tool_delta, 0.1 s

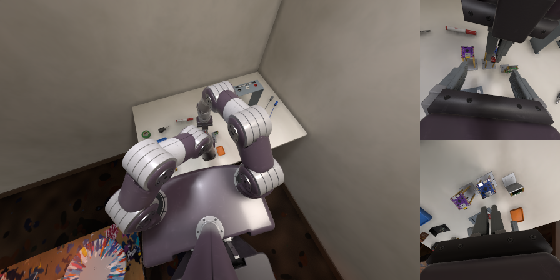R -32 810 478, 0 100 -3, 99 0 11, 10. L -30 816 430, -10 61 78, 99 -1 13, 94. Camera 939, 0 90 44, 100 0 0

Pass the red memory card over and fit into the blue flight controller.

R500500500500500500499 L500500501
